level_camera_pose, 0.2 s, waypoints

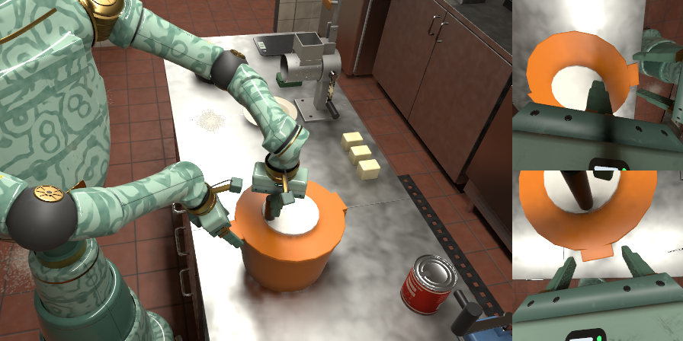R -16 814 652, 47 87 18, 38 -1 -93, 84. L 84 755 658, 0 100 1, -99 0 14, 0. Camera 1905, 4 69 72, 100 -5 0
R496703413547587518538499407084 L521689415500600501401500514000

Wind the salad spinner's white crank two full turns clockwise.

R498707414547586518538499407084 L521691414500600501401500515000
